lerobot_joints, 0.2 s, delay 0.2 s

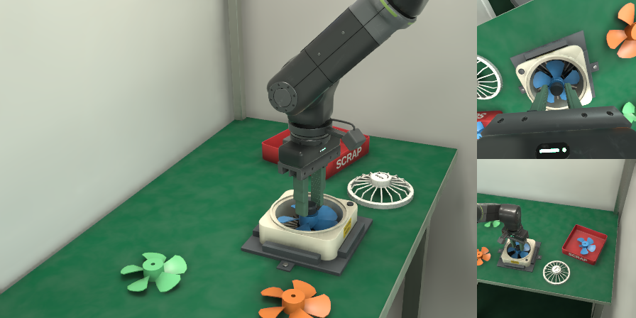R joints 1 41 93 0 46 -168, 528 -78 67, 1 0 -100, 23 97 0, 34. Torso joints 438. Camera 189 752 584, 45 -78 -43, -88 -47 -5
{"j1.pos": 1.4, "j2.pos": 40.7, "j3.pos": 93.2, "j4.pos": -0.2, "j5.pos": 45.7, "j6.pos": -168.0, "grip.pos": 31, "t1.pos": 437.7}

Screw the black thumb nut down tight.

{"j1.pos": 1.5, "j2.pos": 40.9, "j3.pos": 92.9, "j4.pos": -0.2, "j5.pos": 45.9, "j6.pos": -167.7, "grip.pos": 0, "t1.pos": 437.7}
